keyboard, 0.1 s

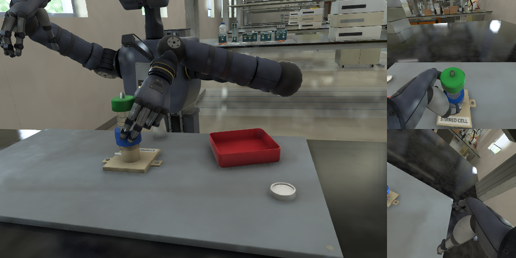R -397 40 754, 0 100 0, -39 0 -92, 96, tips 15 -12 123, 21 106 124, 4 106 125, -13 107 122, -28 104 102. L -158 220 610, -52 85 -7, -13 -1 99, 49, tips 15 -14 124, 24 -78 125, 6 -78 125, -10 -42 57, -22 -42 51. Camera 301, -2 35 94, 100 6 0

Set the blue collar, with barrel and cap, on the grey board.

L> r1 q3 x15
